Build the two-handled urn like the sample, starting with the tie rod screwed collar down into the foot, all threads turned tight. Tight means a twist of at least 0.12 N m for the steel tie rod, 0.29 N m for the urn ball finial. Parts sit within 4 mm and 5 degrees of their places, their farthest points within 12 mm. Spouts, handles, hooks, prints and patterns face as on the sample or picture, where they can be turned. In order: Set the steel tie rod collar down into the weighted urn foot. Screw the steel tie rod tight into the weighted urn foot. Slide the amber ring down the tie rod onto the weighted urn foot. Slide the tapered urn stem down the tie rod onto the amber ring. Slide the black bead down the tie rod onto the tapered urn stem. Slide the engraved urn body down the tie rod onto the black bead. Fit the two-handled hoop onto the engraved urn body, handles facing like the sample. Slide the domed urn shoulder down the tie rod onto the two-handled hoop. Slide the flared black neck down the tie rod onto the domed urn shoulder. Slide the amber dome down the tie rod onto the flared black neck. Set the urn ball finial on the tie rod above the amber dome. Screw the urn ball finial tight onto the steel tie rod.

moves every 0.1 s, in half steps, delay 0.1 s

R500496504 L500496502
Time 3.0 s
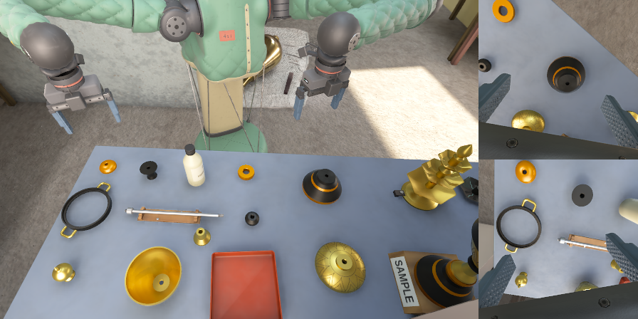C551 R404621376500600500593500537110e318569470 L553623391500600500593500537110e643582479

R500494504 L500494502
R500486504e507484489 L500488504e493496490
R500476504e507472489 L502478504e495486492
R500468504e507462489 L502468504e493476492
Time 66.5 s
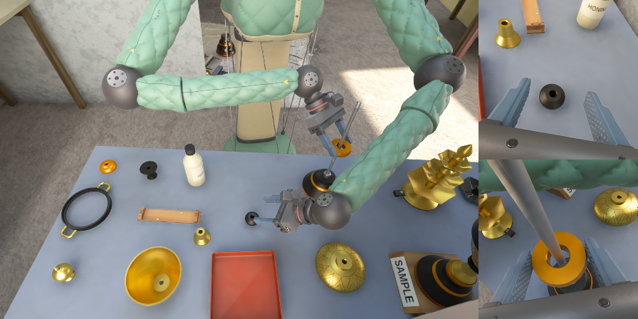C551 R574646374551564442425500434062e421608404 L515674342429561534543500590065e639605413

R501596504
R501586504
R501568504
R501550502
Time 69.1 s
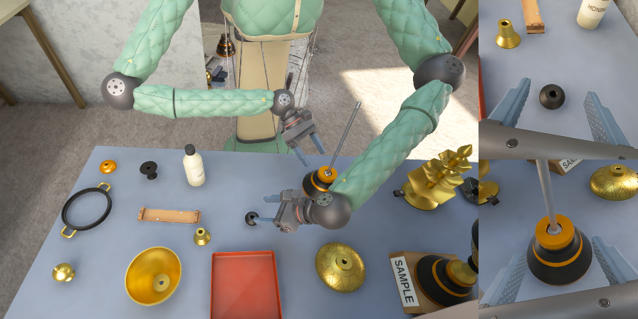C551 R562667385554553435430486430077e410623419 L515674342429561534543500590065e639605412

R438438478447480505500
R432436466449480506500
R426438455456482508500
R427444451465484508500
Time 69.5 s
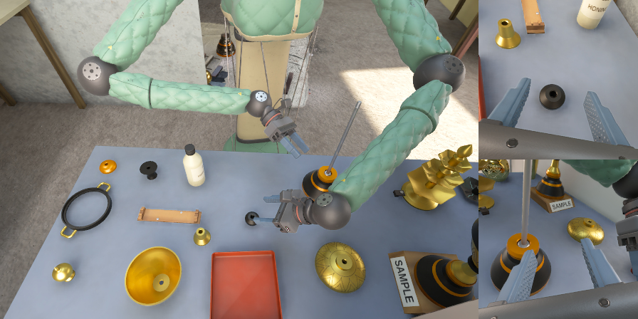C551 R547654379563528427442455432054e393615427 L515674342429562534543500590065e639605412

R425452447473486507500
R420458444477488508500
R420466444482490508500
R418470443485490507500
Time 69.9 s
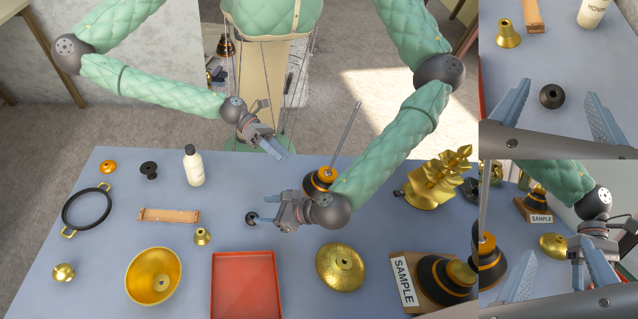C551 R533646369568519429450441437054e377602436 L515674342429561534543500590065e639605413

R420478444490490508500
R416484444494492508500
R417492445498492507500
R416498444502492506500
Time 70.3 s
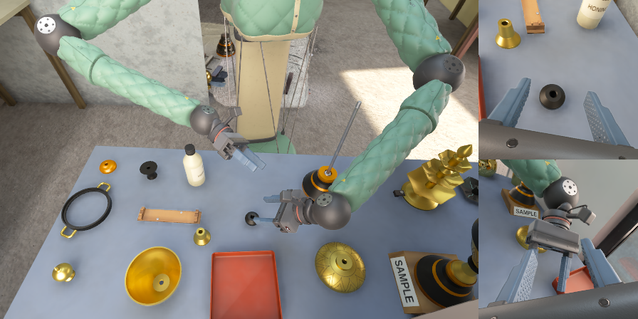C551 R512641354572518433460432438054e366592445 L515674342429561534543500590065e639605413

R415506446506492506500
R414514451509494508500
R415522454515494508500
R413530455521494508500
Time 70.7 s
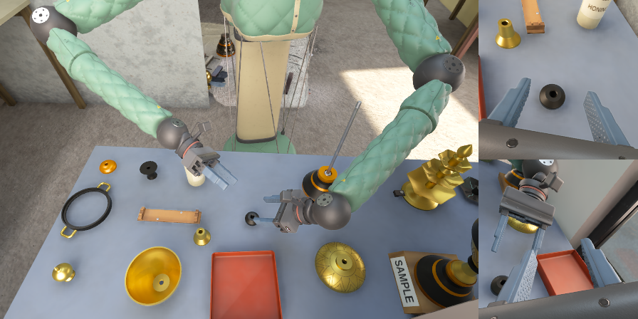C551 R492644342575525439467434432054e360590454 L515674342429561534543500590065e639605413

R419540459527492506500
R422548463534492506500
R427562470544492506500
R437566476554494503500
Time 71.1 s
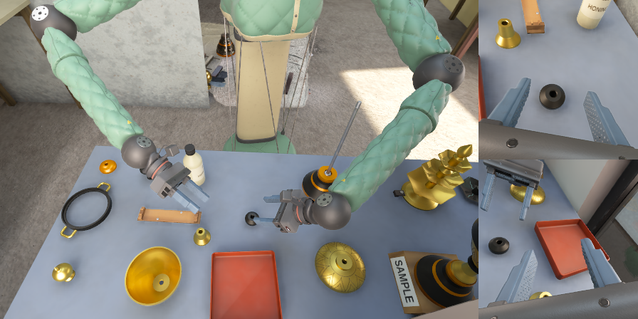C551 R474654333577542452474451417054e359591457 L515674342429562534543500590065e639605413

R458562489558494502500
R476554497556494503500
R492538501545496502500
R503520503532498500500
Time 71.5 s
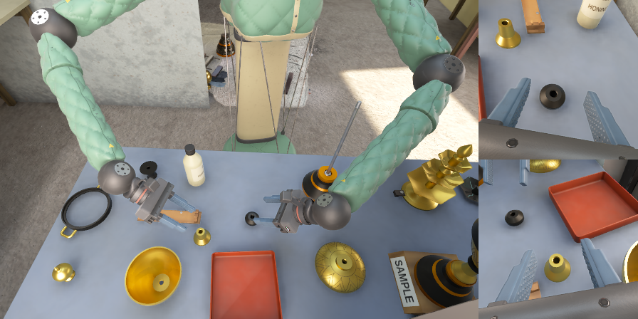C551 R465668330578557476479489403054e364589448 L515674342429561534543500590065e639605413

R503506503516500499500 L501496504
hold
hold
hold
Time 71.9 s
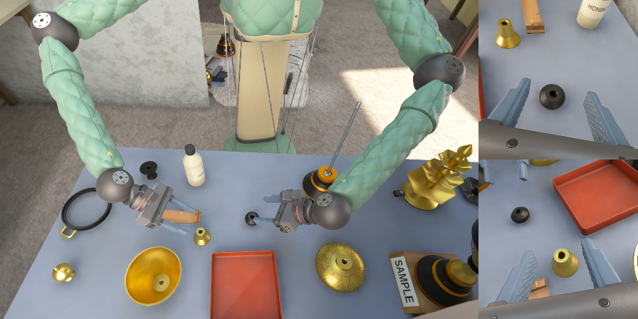C551 R465670330579559483479499402054e366590445 L515674342429561534543500590065e639605413

R511520503
R522542501
R527556499
R528556497
